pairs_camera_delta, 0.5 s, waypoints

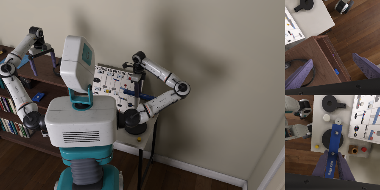R -30 -7 1489, -4 79 61, 34 -57 75, 28. L -637 -166 1544, -4 79 62, -64 45 -62, 128. Base. Camera 1929, 4 -79 -61

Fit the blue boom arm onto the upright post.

R: position x=+0 y=+5 z=+4 rotation rx=-0.1 ry=+0.0 rz=+0.0 grip=+15 | L: position x=+0 y=+0 z=+0 rotation rx=+0.1 ry=+0.0 rz=+0.1 | base forward=+0 left=+0 turn_left=+0.0
